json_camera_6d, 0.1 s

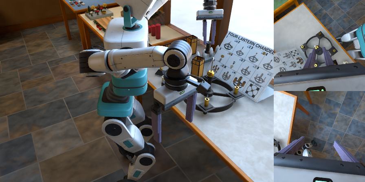R 118 116 778, 5 81 59, -79 39 -47, 128. L 383 -259 1304, 3 98 19, -100 1 7, 29. Base. Camera 1701, -5 -81 -59
{"right": {"position": [0.118, 0.116, 0.778], "rotation": [0.606, 0.442, -0.662, -0.794, 0.390, -0.466], "gripper": 0.128}, "left": {"position": [0.383, -0.259, 1.304], "rotation": [-0.068, 0.194, -0.979, -0.997, 0.014, 0.072], "gripper": 0.029}, "base": [0.000, 0.000, 0.000]}

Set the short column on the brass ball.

{"right": {"position": [0.118, 0.116, 0.778], "rotation": [0.606, 0.442, -0.661, -0.794, 0.390, -0.466], "gripper": 0.128}, "left": {"position": [0.385, -0.257, 1.302], "rotation": [-0.070, 0.194, -0.978, -0.997, 0.013, 0.074], "gripper": 0.000}, "base": [0.000, 0.000, 0.000]}
